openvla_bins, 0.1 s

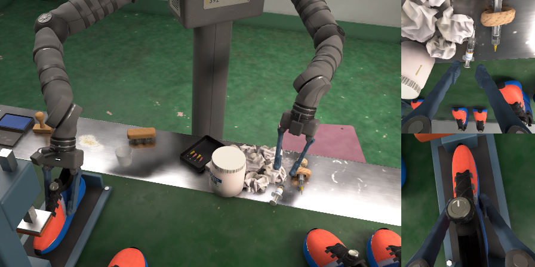R -373 198 1109, -10 98 20, -98 -13 17, 42. L 246 98 1202, -21 91 36, 88 34 -34, 30. Camera 956, 3 -75 -66

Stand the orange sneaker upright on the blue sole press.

127 129 128 128 128 128 69 128 128 128 128 128 128 62
